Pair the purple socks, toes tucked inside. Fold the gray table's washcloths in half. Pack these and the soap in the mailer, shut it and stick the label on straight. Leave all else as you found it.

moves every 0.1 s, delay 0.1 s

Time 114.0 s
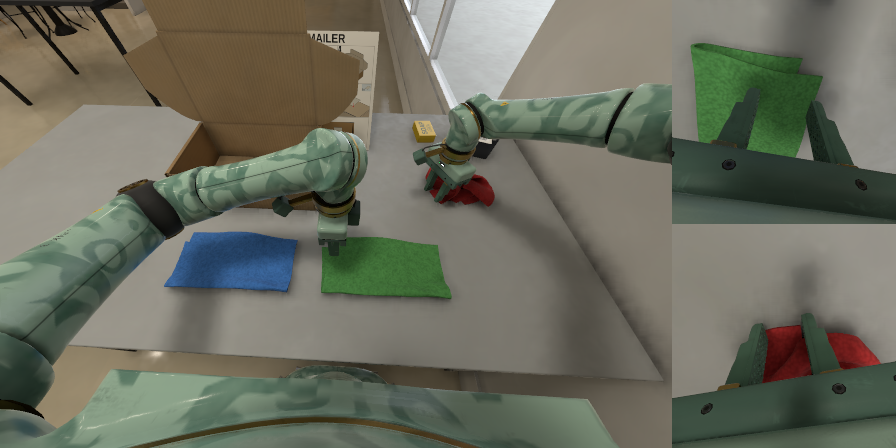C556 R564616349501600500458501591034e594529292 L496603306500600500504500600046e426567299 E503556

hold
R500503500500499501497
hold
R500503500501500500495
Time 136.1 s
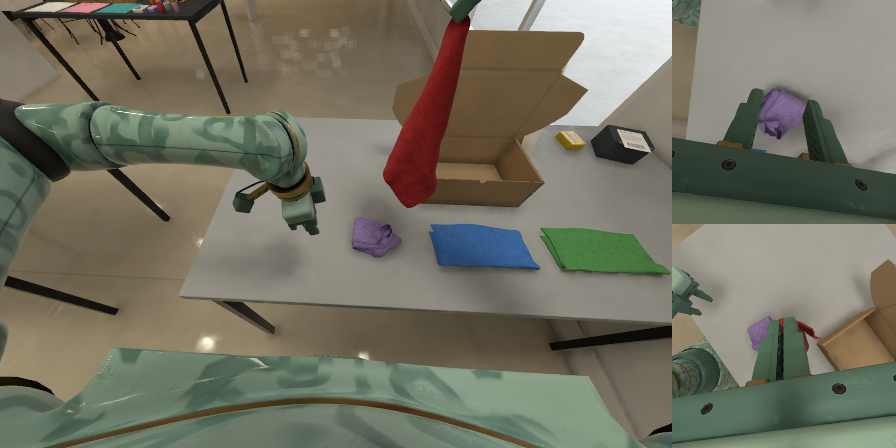C556 R537522348456585531548493588003e604506282 L483598315516598512482491598040e403539301 E503556

R494502501492515505500 L493496500502496496497
R495502501491515505500 L493496500502496497500
R495502501491516505500 L494496500502496497500
R494503501491516505500 L494496499502495497496
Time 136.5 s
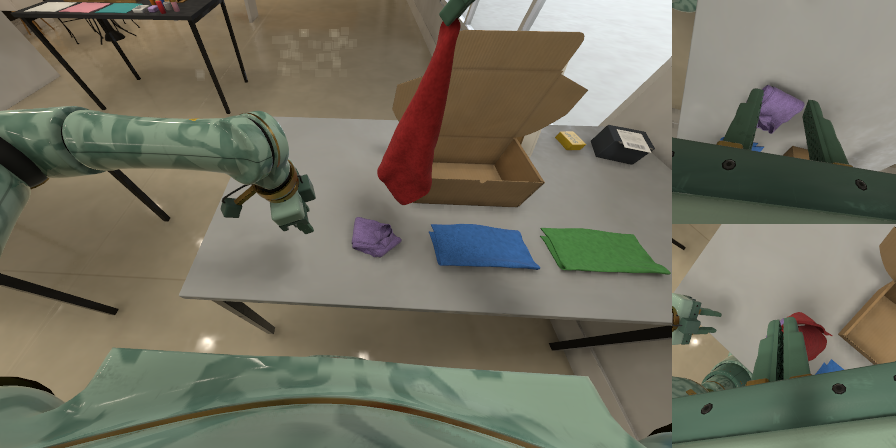C556 R534524349457586529567508574003e602506283 L480596315520597517475489596040e398539298 E503556

R494502501492516505500 L493496500502495496500
R495502501492516505500 L493496501502496496500
R494502501491516505500 L494496500502496496500
R495502501492515504500 L495496500502496496500
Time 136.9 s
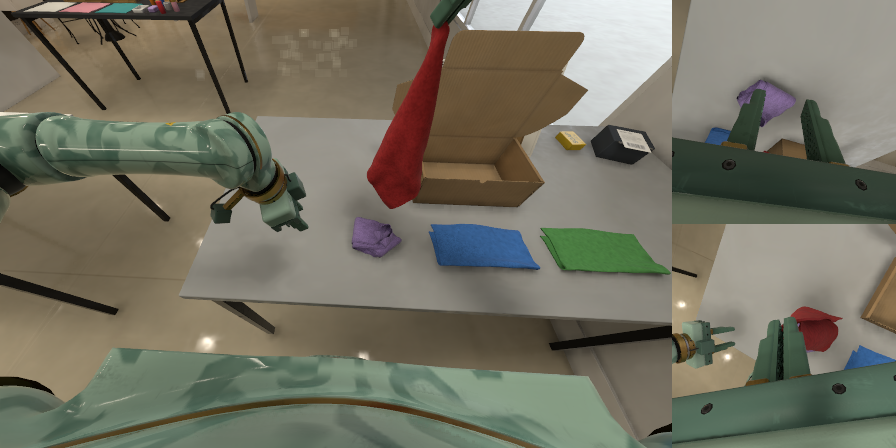C556 R532525349458586529582522553003e600506285 L477594315524595521468487594036e393539295 E503556

R497501501495509503500
L499499500
hold
hold
